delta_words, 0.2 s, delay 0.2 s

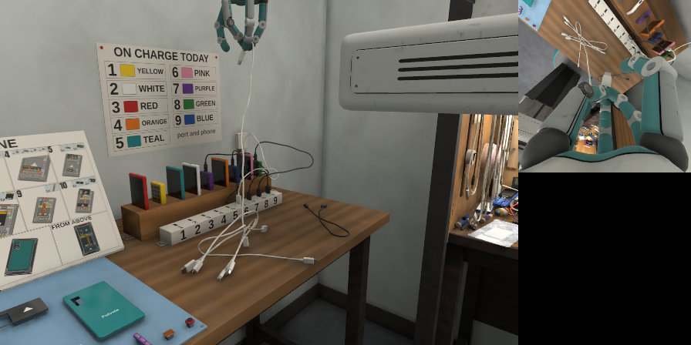R -34 -105 833, 0 100 0, 78 0 62, 0, tips 0 2 140, 48 -16 147, 5 8 146, -5 10 147, -10 -1 147. Base. Camera 354, 0 23 97, 100 1 0

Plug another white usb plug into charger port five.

R right 0 open 2t500515487i500500500m490487490r506486491l514502492 B500500500
